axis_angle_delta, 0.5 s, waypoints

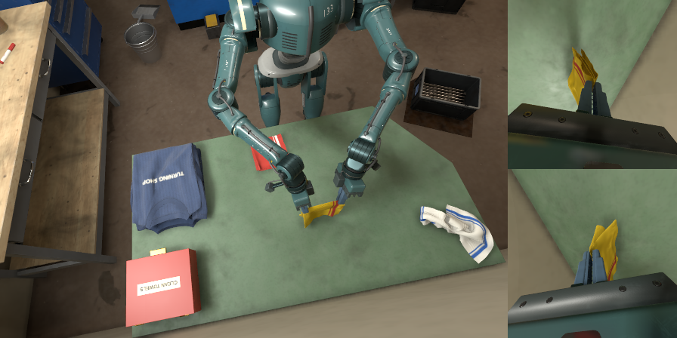R 680 -131 971, 40 19 -90, -91 2 -41, 4. L 674 -5 975, 40 -20 -90, 91 -1 41, 4. Base. Camera 871 -269 1843, -39 -1 -92, 17 98 -8

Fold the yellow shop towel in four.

right position: 0.1 0.0 0.0; rotation: -0.91 0.22 -0.35 0.1; gripper: 0.6
left position: 0.0 0.1 0.0; rotation: 0.75 0.28 0.60 0.1; gripper: 0.6
base: 0.0 -7.7 0.0
